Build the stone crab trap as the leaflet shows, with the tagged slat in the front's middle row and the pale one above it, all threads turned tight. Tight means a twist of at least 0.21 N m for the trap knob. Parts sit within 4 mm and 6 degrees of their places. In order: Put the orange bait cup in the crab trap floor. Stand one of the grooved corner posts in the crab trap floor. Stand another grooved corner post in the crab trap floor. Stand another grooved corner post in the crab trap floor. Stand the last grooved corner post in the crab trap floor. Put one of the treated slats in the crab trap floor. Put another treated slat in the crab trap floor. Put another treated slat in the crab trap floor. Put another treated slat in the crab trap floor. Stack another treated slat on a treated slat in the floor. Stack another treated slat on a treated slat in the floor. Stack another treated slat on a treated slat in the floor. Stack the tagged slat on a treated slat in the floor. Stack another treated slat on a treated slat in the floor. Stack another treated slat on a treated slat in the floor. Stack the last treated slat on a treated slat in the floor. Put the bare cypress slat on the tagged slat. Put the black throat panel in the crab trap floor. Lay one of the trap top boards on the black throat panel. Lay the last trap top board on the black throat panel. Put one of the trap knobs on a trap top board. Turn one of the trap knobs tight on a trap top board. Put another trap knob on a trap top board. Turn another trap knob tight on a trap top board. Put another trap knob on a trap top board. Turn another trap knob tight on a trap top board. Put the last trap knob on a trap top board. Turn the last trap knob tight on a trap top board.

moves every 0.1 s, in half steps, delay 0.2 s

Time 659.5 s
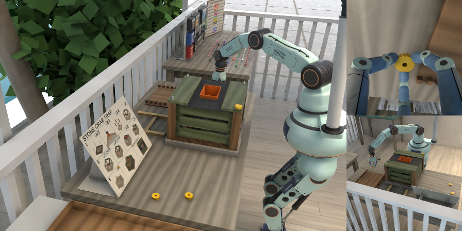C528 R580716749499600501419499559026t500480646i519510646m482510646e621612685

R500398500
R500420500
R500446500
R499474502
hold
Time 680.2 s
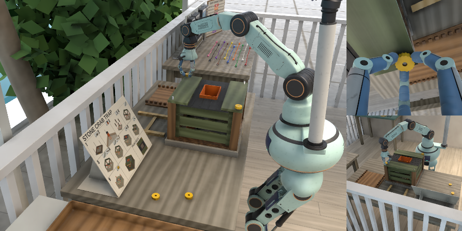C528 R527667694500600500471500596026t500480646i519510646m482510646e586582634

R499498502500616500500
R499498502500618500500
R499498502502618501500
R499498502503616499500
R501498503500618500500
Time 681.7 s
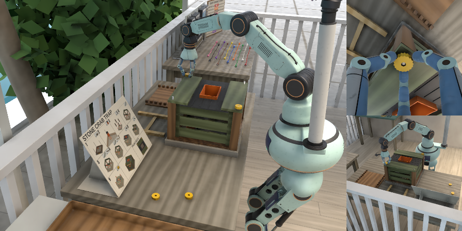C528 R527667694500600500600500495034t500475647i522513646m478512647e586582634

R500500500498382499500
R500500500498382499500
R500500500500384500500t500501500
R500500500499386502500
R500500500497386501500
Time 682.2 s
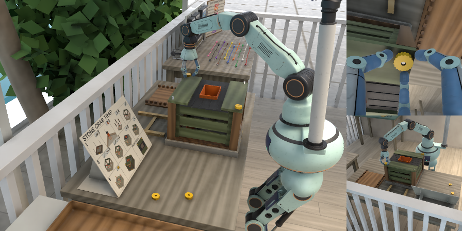C528 R527667694500600500548500588044t500470647i525514646m474515647e586582634

R500500500500386500500
R500500500500384500500
R500500500500382500500
R500500500500382500500
R500500500500384500500
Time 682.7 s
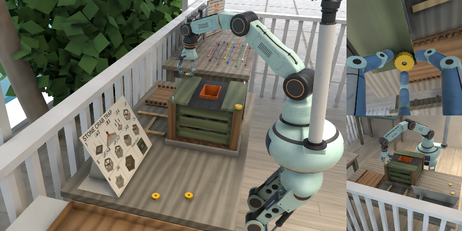C528 R527667694500600500444500583043t500470647i525514646m474515647e586582634

R500500500498384499500
R500500500498384499500
R500500500500386500500
R500500500500382500500
R500500500500382500500
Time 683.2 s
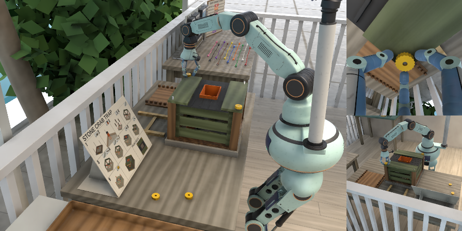C528 R527667694500600500401500488043t500470647i525514646m474515647e586582634

R500500500500386500500
R500500500500382500500
R500500500500384500500
R500500500500384500500t500506500i495498500m506497500
R500500500500386500500t500512500i490494500m511494500
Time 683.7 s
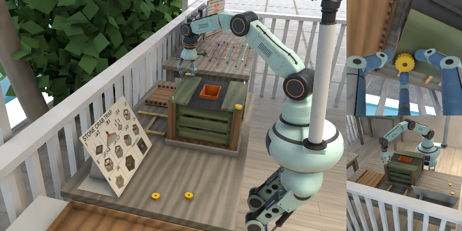C528 R527667694500600500468500405043t500470647i525514646m474515647e586582634

R500500500500392500500t500512500i490494500m511493500
R500500500500432500500t500511500i490494500m505497500
R500500500498476499500t500503497i496497497m508497495
Rt500509494i489493493m516493491
R501502498500500500500t500513492i484490489m522490488
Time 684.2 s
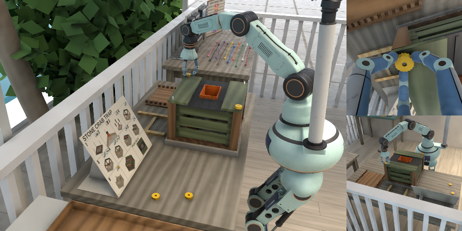C528 R527666694500600500549500413028t500480648i518511648m479511649e586582634

Rt500509496i489494494m515494493
hold
R502498501500508500500t500511495i487493493m516493492
R502498501500550500500t500512494i485492492m518492491
R502498501500594500500t500513494i484492491m519491490
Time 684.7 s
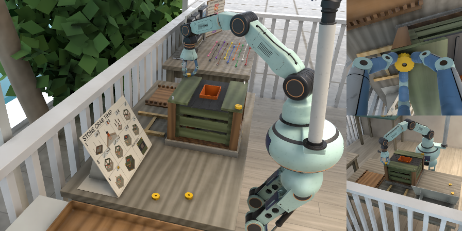C528 R527667694500600500549500413027t500480646i518510646m480510647e586582634

R502498501502614501500m518491491
R503498499502618501500
R503498499500616500500
R500498500498618499500
R500498500500618500500
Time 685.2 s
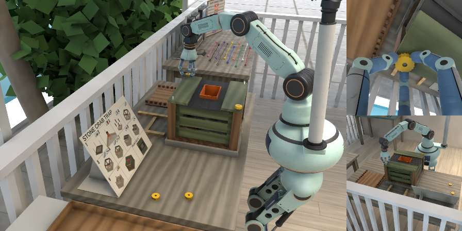C528 R527667694500600501461500408026t500480646i519510646m481511646e586582634

R500498500501618498500
R500498500501616498500i482493491m516489491
R500498500500618500500
R500498500502616501500
R500498500500618500500
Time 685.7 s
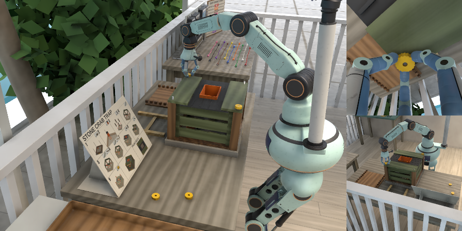C528 R527667694501600500400501494026t500480646i520510646m482511646e586582634

R500498500500618500500
R499498502500618500500
R499496502502618501500
R499498502502618501500
R501498503500616500500
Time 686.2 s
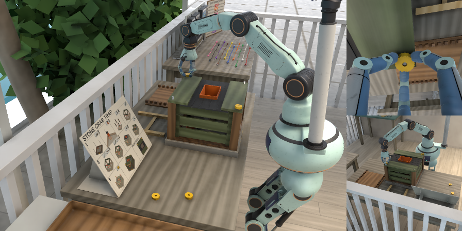C528 R527667694500600499452501587026t500480646i519510646m481510646e586582634

R501496503500618500500i481494491
R501496503501616498500
R501496503503620499500
R501496503502618501500
R501496503502618501500
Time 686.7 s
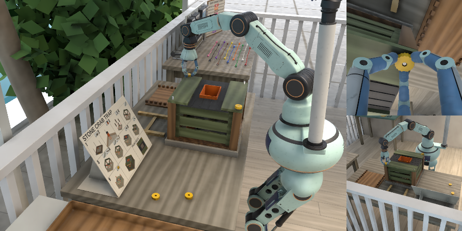C528 R527667694500600499556500583026t500480646i519510646m481510646e586582634

R503496503500616500500
R504496501500616500500
R504496501501618498500
R504496501501610498500t500510496i487495494m513494494
R502496501500564500500t500503498i495498498m505498498
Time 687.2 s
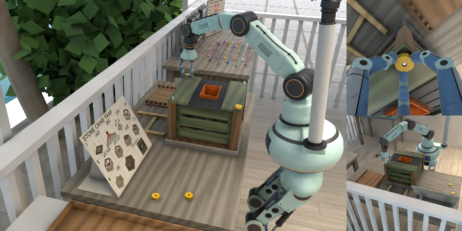C528 R527667694499600500599501486026t500480646i518510646m481510646e586582634

R502496501500508500500t500499500i501500500m499500500
R504496501500450500500t500497500i503502500m497501500
R502498501500404500500t500495500i504503500m496502500
R501500498500384500500t500493500i506504500m496504499
R501500498500384500500t500494500
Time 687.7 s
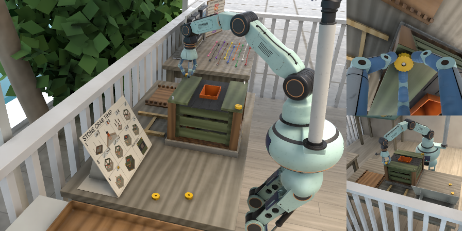C528 R527667694500600500596500473032t500477646i520511646m477511647e586582634

R500500500500384500500t500497500i503502501m499502500
R500500500500384500500
R500500500500384500500
R500500500500384500500
R500500500498384499500
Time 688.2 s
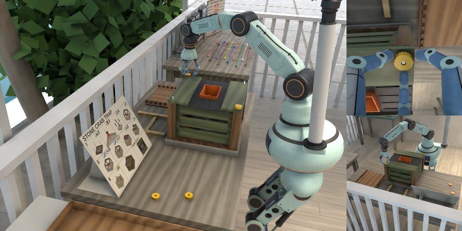C528 R527667694500600500567500574043t500470646i526515647m474514646e586582634

R500500500498382499500
R500500500497384501500
R500500500499386502500
R500500500500384500500
R500500500500384500500
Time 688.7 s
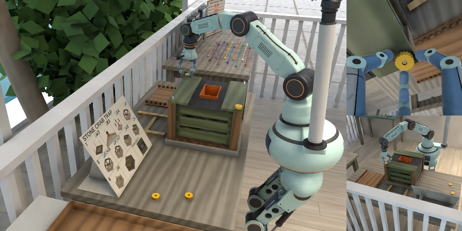C528 R527667694500600500464500593043t500470646i526515647m475514647e586582634

R500500500500382500500
R500500500500382500500
R500500500500382500500
R500500500498384499500
R500500500498384499500
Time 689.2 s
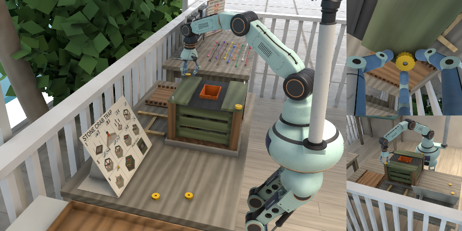C528 R527667694500600500400500509043t500470646i526515647m475514647e586582634

R500500500500384500500
R500500500500382500500
R498500499500384500500
R500500500500384500500
R500500500500384500500t500505500i494497500m505497500
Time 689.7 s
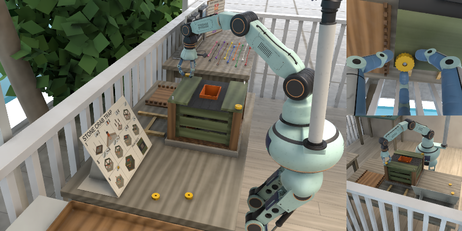C528 R527667694500600500448500415043t500470646i526515647m475514647e586582634

R500500500499384502500t500511500i489494500m510494500
R500500500499392502500t500511500i489494500m511494500
R500500500500434500500t500511500i490494499
Rt500501498i496497497m506499497
Rt500506495i490493493m514495492
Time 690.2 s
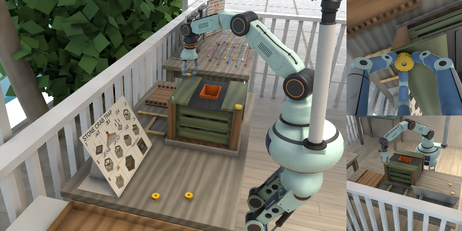C528 R527666694499600500546500411028t500479647i518511648m479510648e586582634

R502502501500500500500t500512493i483489489m520491488
Rt500508496i489493494m514494493
Rt500508497i489493494m514494494
R502498501500508500500t500511495i486491492m517493492
R500498500500546500500t500512495i484490491m519492491
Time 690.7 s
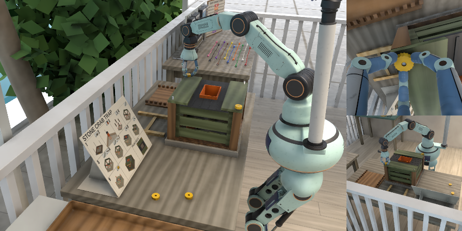C528 R527667694500600500550500413027t500479646i518511646m480510646e586582634

R501498503501588498500
R501498503501606498500i484492491m518491491
R502498501500608500500
R502498501500610500500
R502498501500610500500
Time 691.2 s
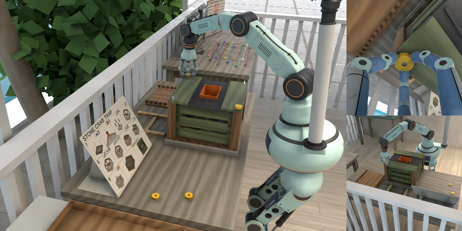C528 R527667694500600500487500401026t500479646i518510646m481511646e586582634

R502498501500610500500
R502498501501608498500
R502498501501608498500i482491491m517489491
R500498500500610500500
R502498501500608500500
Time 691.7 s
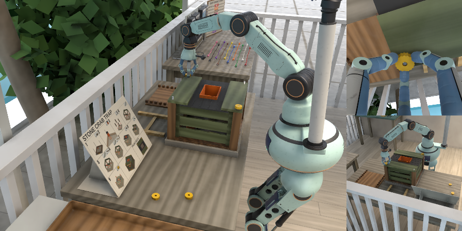C528 R527667694500600500408500461026t500480645i519510646m482511646e586582634

R502498501500610500500
R500498500500610500500
R500496500501610498500i481492490m516490491
R500496500501610498500
R500498500502610501500
